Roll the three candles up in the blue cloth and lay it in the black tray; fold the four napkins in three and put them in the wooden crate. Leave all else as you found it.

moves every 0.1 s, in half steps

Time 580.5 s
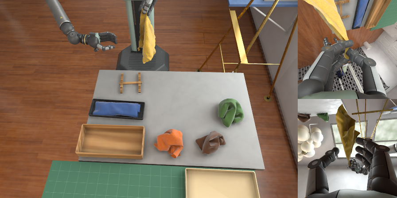C558 R439727495598509485515500599040t500471645i523528647m500528647r477528647e337692576 L489670490451579464494456411000t500504644i523505643m500489650r477503643e578641560

R502498502
hold
hold
hold
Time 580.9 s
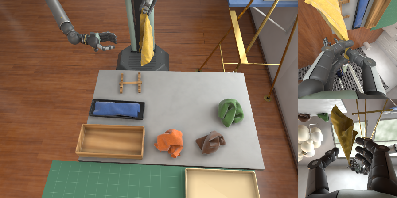C558 R439727495598509485515500599040t500471645i523528647m500528647r477528647e337692576 L489670490451579464495456411000t500504644i523505643m500489650r477503643e578641560

hold
B501501500
B506506500
R502498502 B514514500
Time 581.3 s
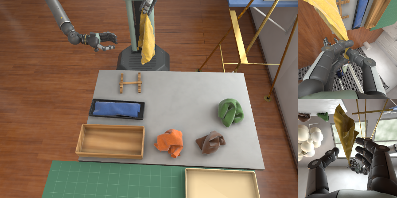C558 R440727494598509485515500599040t500471645i523528647m500528647r477528647e338692575 L489670489451579464494455411000t500504644i523505643m500489650r477503643e579641559

B523524499
B532532499
B538538499
B542542499
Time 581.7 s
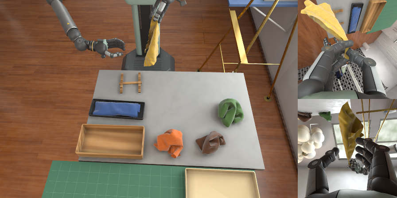C558 R454727478598509485515500599040t500471645i523528647m500528647r477528647e350693562 L504670472451579464494456410000t500504644i523505643m500489650r477503643e591641545

B544544499
B545545499
B544544499
B540541499
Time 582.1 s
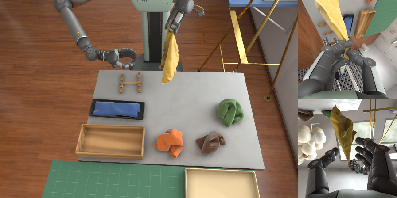C558 R472727457598509484516500599040t500471645i523528647m500528647r477528647e368692542 L521670452451579464494456411000t500504644i523505643m500489650r477503643e608641525

B535535499
B529529500
R494496506498500498500 B522522500
B513513500
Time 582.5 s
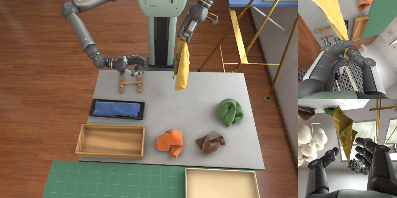C558 R483727445598509484516500599040t500471645i523528647m500528647r477528647e380692529 L533670440450579464494456410000t500504644i523505643m500489650r477503643e621641511

hold
R496496506
R496496506500500500500
hold
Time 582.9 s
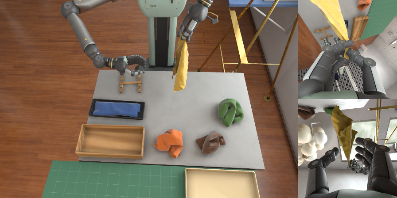C558 R482727446598508484516500599040t500471645i523528647m500528647r477528647e381692528 L532670441451579464494455411000t500504644i523505643m500489650r477503643e622641510

hold
hold
hold
hold
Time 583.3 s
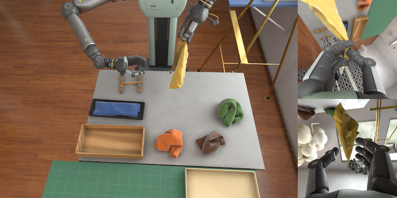C558 R483727445598509485515500599040t500471645i523528647m500528647r477528647e381693527 L532670439450579464494456411000t500504644i523505643m500489650r477503643e622641509

hold
hold
hold
hold
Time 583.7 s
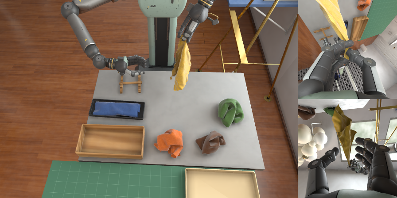C558 R483727445598509485516500599040t500471645i523528647m500528647r477528647e381693527 L532670440451579464494456411000t500504644i523505643m500489650r477503643e622641509

hold
hold
hold
hold
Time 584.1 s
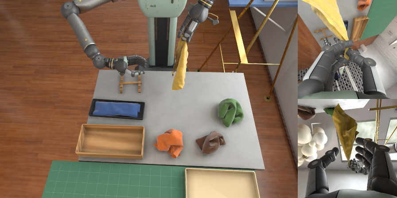C558 R483727445598509485515500599040t500471645i523528647m500528647r477528647e381693527 L532670440451579464494456411000t500504644i523505643m500489650r477503643e622641509

hold
hold
hold
hold
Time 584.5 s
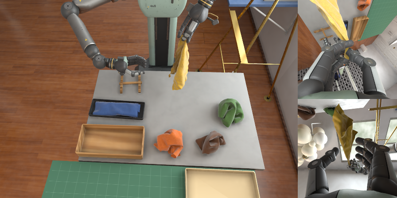C558 R483727445598509485516500599040t500471645i523528647m500528647r477528647e381693527 L532670440451579464494456411000t500504644i523505643m500489650r477503643e622641509

hold
hold
hold
hold
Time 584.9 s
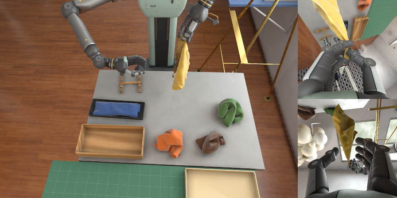C558 R483727445598509485516500599040t500471645i523528647m500528647r477528647e381693527 L532670440451579464494456411000t500504644i523505643m500489650r477503643e622641509

hold
hold
hold
hold
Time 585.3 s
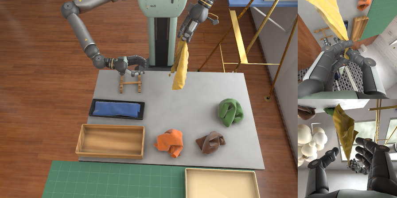C558 R483727445598509485516500599040t500471645i523528647m500528647r477528647e381693527 L532670440451579464494456411000t500504644i523505643m500489650r477503643e622641509

hold
hold
hold
hold
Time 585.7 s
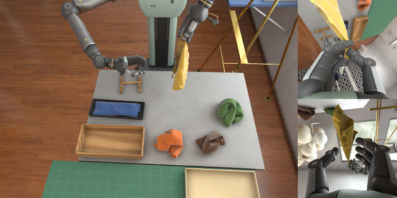C558 R483727445598509485516500599040t500471645i523528647m500528647r477528647e381693527 L532670440451579464494456411000t500504644i523505643m500489650r477503643e622641509

hold
hold
hold
hold
hold
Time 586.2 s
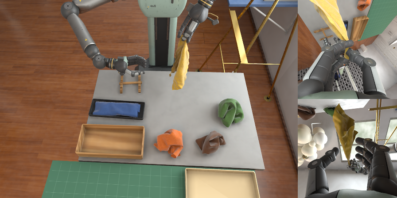C558 R483727445598509485516500599040t500471645i523528647m500528647r477528647e381693527 L532670440451579464494456411000t500504644i523505643m500489650r477503643e622641509

R504498502500498500500 L500498502498504498500
R508498501 L500498502496508496500
R510500501500496500500 L500498504494512492500
R512500501500494500500 L502498504489514491500
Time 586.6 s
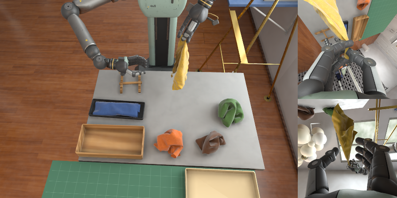C558 R484727445599508486514500599040t500471645i523528647m500528647r477528647e382693526 L532670440451580465488454412000t500504644i523505643m500489650r477503643e621640509

R516498499500494500500 L502498502487518491500
R518498499500492500500 L502498502487520489500
R518500499500492500500 L500498502489520489500
R518500501500492500500 L498498504487520489500
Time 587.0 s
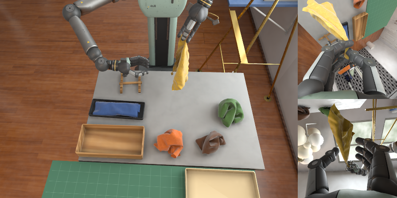C558 R487727445599508492508500600040t500471645i523528647m500528647r477528647e385693522 L532670440452580464472448420000t500504644i523505643m500489650r477503643e620639510

R516500501500494500500 L500498504487520489500
R516500501500494500500 L500498504487522489500
R516500499500492500500 L500498504487522489500
R518500499500492500500 L500498502487520487500
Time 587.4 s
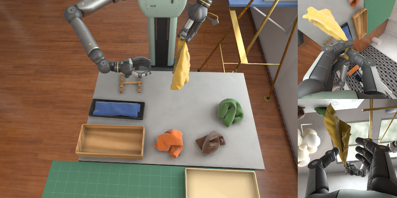C558 R491728444600508497503500600040t500471645i523528647m500528647r477528647e387694518 L532670440453581464455443431000t500504644i523505643m500489650r477503643e620638510

R518500499500492500500 L500498502489520487500
R516498501498492500500 L500498504487520489500
R516498501498494500500 L500498504487520489500
R518498501500494502500 L502498504487520489500
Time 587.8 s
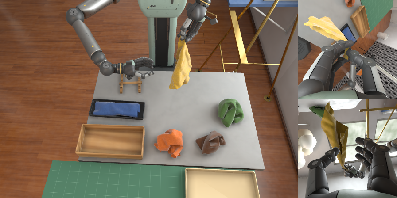C558 R494728444600508503497500600040t500471645i523528647m500528647r477528647e390694515 L532670440455582464440442444000t500504644i523505643m500489650r477503643e619636511

R518500499500492502500 L500498504487520489500
R516500499500492500500 L500498502487520489500
R516500499500494500500 L500498502489520489500
R514500499500494500500 L500498504491518491500
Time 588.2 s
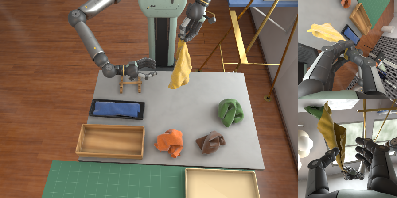C558 R498728443599509508492500600040t500471645i523528647m500528647r477528647e394694511 L532670440456582463429443458000t500504644i523505643m500489650r477503643e618635512

R512498501 L498498504492512493500
R508500501500496500500 L500498504494508494500
hold
L500500502500502500500
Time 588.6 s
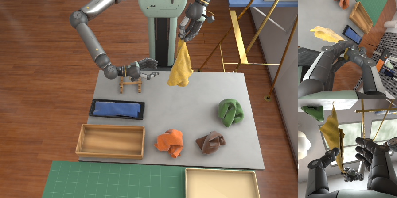C558 R500728443599509511489500599040t500471645i523528647m500528647r477528647e396695509 L532670440457582462423445467000t500504644i523505643m500489650r477503643e618634512

L500500502
hold
hold
hold
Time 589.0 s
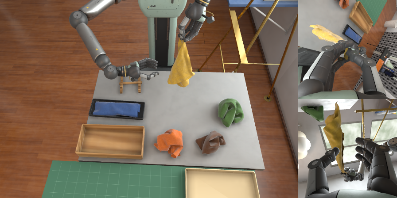C558 R500728443599509511489500599040t500471645i523528647m500528647r477528647e396695509 L532670440457582463423445468000t500504644i523505643m500489650r477503643e618634512

hold
hold
hold
hold
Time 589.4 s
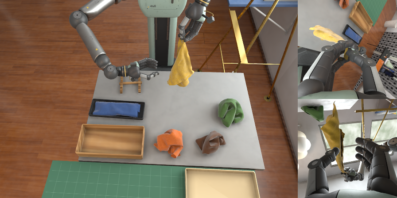C558 R500728443599509511489500599040t500471645i523528647m500528647r477528647e396695509 L532670440457582463423445468000t500504644i523505643m500489650r477503643e618634512

hold
hold
hold
hold
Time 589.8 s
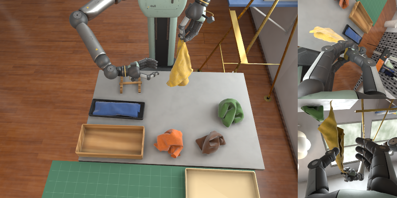C558 R500728443599509511489500599040t500471645i523528647m500528647r477528647e396695509 L532670440457582463423445468000t500504644i523505643m500489650r477503643e618634512

hold
hold
hold
hold
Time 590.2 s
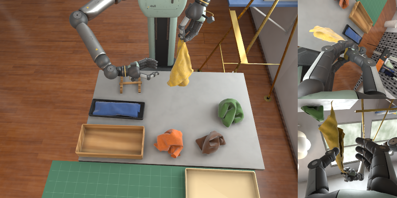C558 R500728443599509511489500599040t500471645i523528647m500528647r477528647e396695509 L532670440457582463423445468000t500504644i523505643m500489650r477503643e618634512

hold
hold
hold
hold
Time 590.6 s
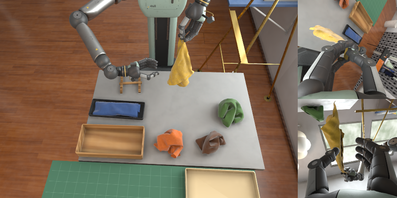C558 R500728443599509511489500599040t500471645i523528647m500528647r477528647e396695509 L532670440457582463423445468000t500504644i523505643m500489650r477503643e618634512

hold
hold
hold
R506498504500506500500
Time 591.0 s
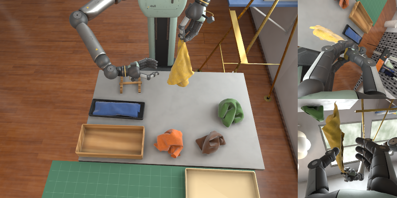C558 R500728443599509511489500599040t500471645i523528647m500528647r477528647e396695509 L532670440457582463423445468000t500504644i523505643m500489650r477503643e618634512

R512498507500512500500i500499500m500499500r500499500
R519498511500518500500t500501500
R523498513500524500500t500502500i500498500m500498500r500497500
R529500514500528500500t500503499r500498499
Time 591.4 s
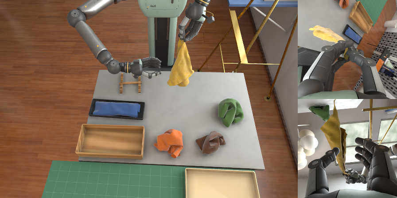C558 R504728445600509496504500600037t500472645i523527647m500527647r477526647e392695513 L532670440457582463423445468000t500504644i523505643m500489650r477503643e618634512

R531500514498530500500t500507498i500496499m500496499r500496499
R531500514498532500500t500503500i500497500m500497500r500498500e485502517
R533500514500532500500t500503500i500498500m500498500r500498500e491502511
R533500514500532500500t500499501
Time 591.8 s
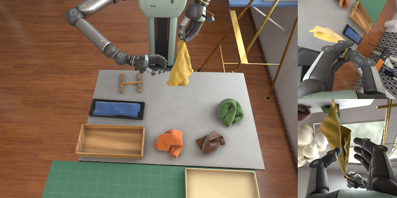C558 R511729447596509472528500596031t500476644i523524647m500524647r477524646e389696517 L532670440457582463423445468000t500504644i523505643m500489650r477503643e618634512

R535500512500530500500
R536498506500524500500t500504499i500497499m500497499r500497499
R540498499500520500500t500501500i500499500m500499500r500499500
R538500494500516500500t500501500m500499500
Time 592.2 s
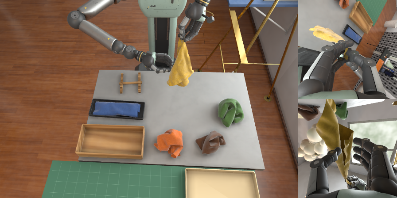C558 R518729447590509457543500590028t500477644i523522646m500522646r477522646e391699515 L532670440457582463423445468000t500504644i523505643m500489650r477503643e618634512

R536500492500512500500t500506498i500497499m500497499r500497499
R528498494500508500500t500500501i500500501m500499500r500500501
R520498499500506500500t500505499i500497500m500497500r500497500
R510498499t500498502i500500501m500500501r500500501
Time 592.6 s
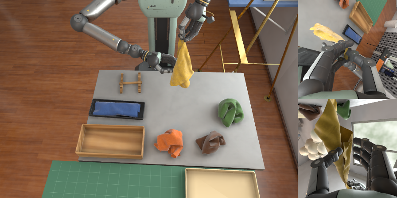C558 R524729445587509451549500587024t500479644i523521647m500520646r477521646e395701511 L532670440457582463423445468000t500504644i523505643m500489650r477503643e618634512

R504498502t500498501
Rr500501500
Rt500499500
hold
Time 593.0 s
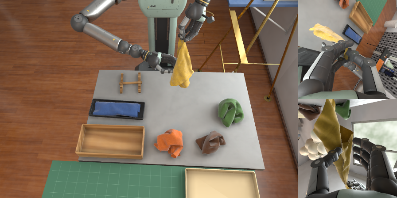C558 R524729445587509451549500587026t500477645i523521647m500521647r477521647e395701511 L532670440457582463423445468000t500504644i523505643m500489650r477503643e618634512

hold
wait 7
R504498498
R508498494
R513498491498500500500e515496485
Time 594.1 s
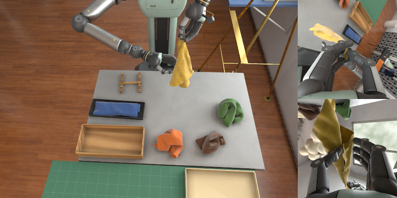C558 R525729444587509451549500587026t500477645i523521647m500521647r477521647e396701510 L532670440457582463423445468000t500504644i523505643m500489650r477503643e618634512

R517498491t500498500i500501500m500502500r500501500
R522498495
R522498499r500501500
R518498499i500501500r500501500
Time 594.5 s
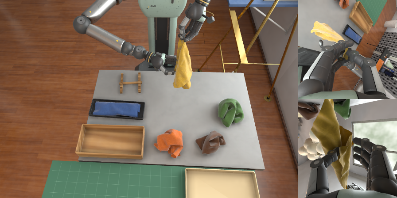C558 R530729442587508451549500587029t500476645i523522647m500523647r477522647e400701507 L532670440457582463423445468000t500504644i523505643m500489650r477503643e618634512

R514498499
hold
hold
hold
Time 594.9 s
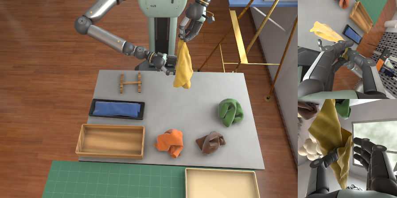C558 R531729442587509451549500587030t500475645i523523647m500523647r477523647e401701506 L532670440457582463423445468000t500504644i523505643m500489650r477503643e618634512

hold
hold
hold
hold
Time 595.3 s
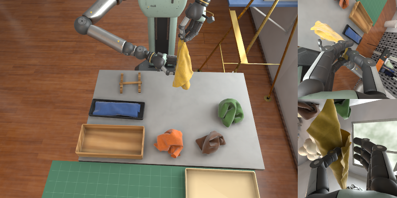C558 R531729442587509451549500587030t500475645i523523647m500523647r477523647e401701506 L532670440457582463423445468000t500504644i523505643m500489650r477503643e618634512

hold
hold
hold
hold
hold
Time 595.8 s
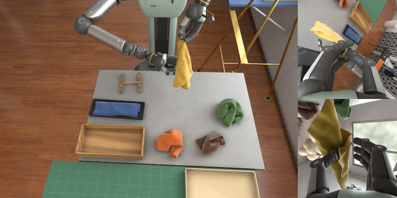C558 R531729442587509451549500587030t500475645i523523647m500523647r477523647e401701506 L532670440457582463423445468000t500504644i523505643m500489650r477503643e618634512

hold
hold
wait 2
Rt500502500i500497500m500497500r500498500
R498498502t500505500i500494500m500494500r500495500
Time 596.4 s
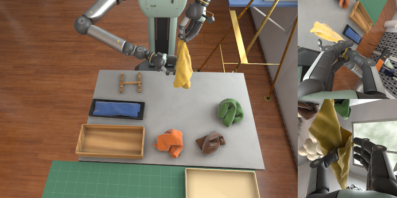C558 R531729442587509451549500587030t500476645i523523647m500523647r477523647e401701506 L532670440457582463423445468000t500504644i523505643m500489650r477503643e618634512

Rt500505500
R496498502t500505500i500494500m500494500r500495500
Rt500505500i500494500m500494500r500495500
R496498502t500505500i500494500m500494500r500495500
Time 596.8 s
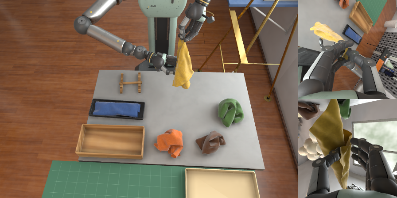C558 R531729442587509451549500587017t500481645i523515647m500515647r477516647e401701506 L532670440457582463423445468000t500504644i523505643m500489650r477503643e618634512

Rt500505500i500494500m500494500r500495500
R498500502t500505500i500494500m500494500r500495500
R498500502t500505500i500494500m500494500r500495500
R496498502502502500500t500505500i500493500m500494500r500495500
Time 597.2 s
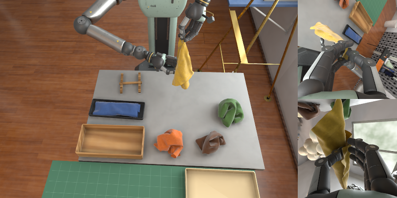C558 R530729442587509451549500587004t500487645i523508647m500508647r477511647e400701506 L532670440457582463423445468000t500504644i523505643m500489650r477503643e618634512

Rt500505500i500493499m500494499r500495500
R500498502500500500500t500505500i500494499m500494499r500495500
Rt500506499m500494499r500494499
Rt500507499r500494500
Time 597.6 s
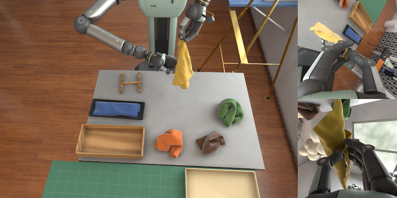C558 R530729442586509451550500587000t500489646i523501647m500506648r477505647e400701506 L532670440457582463423445468000t500504644i523505643m500489650r477503643e618634512

Rt500505498m500495498r500499499
Rt500511495i500495498m500491496r500497498
Rt500517492i500492497m500488495r500494497
Rt500519490i500492496m500486494r500493497
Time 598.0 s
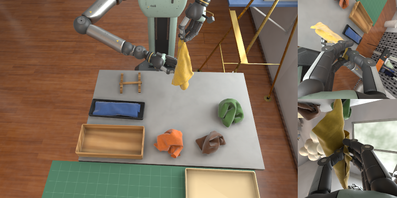C558 R530729442586509451550500587000t500491646i523499646m500507648r477501645e400701506 L532670440457582463423445468000t500504644i523505643m500489650r477503643e618634512

Rt500517491
hold
Ri500499500
hold
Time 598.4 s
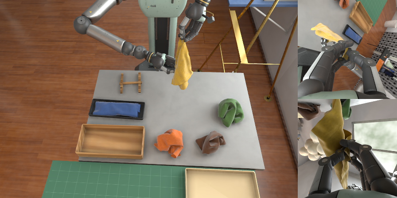C558 R530729442586509451550500587000t500494645i523492642m500508649r477496643e400701506 L532670440457582463423445468000t500504644i523505643m500489650r477503643e618634512

R498498504
R494496504500500504500 L504500504500498500500
R486494507501498510500 L510500505502494502500
R481490509499498516500 L517502509506490504500
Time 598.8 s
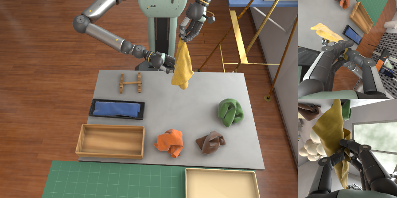C558 R528728442586512451549501587000t500494645i523492643m500508649r477496643e399699507 L533670440457582463424445466000t500504644i523505643m500489650r477503643e619635512

R475488512499498520500 L521504511508486505500e510502507
R471486514501496522500 L525506512508484505500
R467486516502496526500 L527506512508484505500
R467484516502496528500 L527508512510484505500e515504511
